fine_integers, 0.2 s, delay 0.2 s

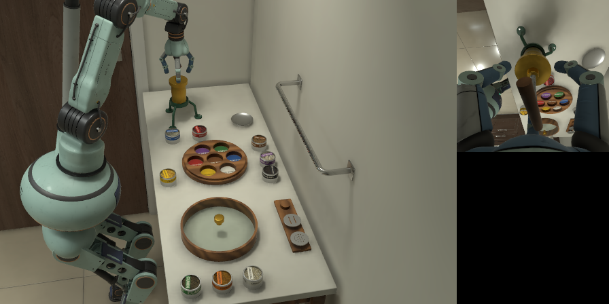R 305 346 216, 0 0 -100, 83 -56 0, 80, tips 0 -48 146, 42 24 147, -42 24 147. Base. Camera 152 -1455 1247, 15 77 -62, 98 -18 2
30497,34591,21620,-27714,-14773,61,8028,0,-4820,14622,4164,2402,14657,-4174,2401,14657,0,0,0

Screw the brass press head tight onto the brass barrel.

30489,34592,21614,-19106,-24955,25,8078,0,-4843,14623,4160,2393,14593,-4210,2414,14660,3,5,0
